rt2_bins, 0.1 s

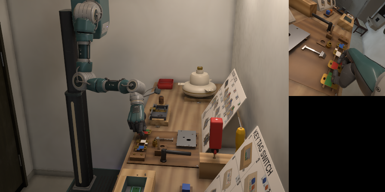R 395 -472 17, 18 1 -98, -2 -100 -1, 11, tips 18 29 106, 18 65 108, 6 44 68, -10 41 61, -22 40 56. Base. Camera 612 -1783 693, -15 93 -35, 99 15 -2

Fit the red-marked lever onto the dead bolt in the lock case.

0 131 144 135 128 128 128 255 128 128 128 128 127 128 128 128 126 128 129 127 127 128 127 128 128 128
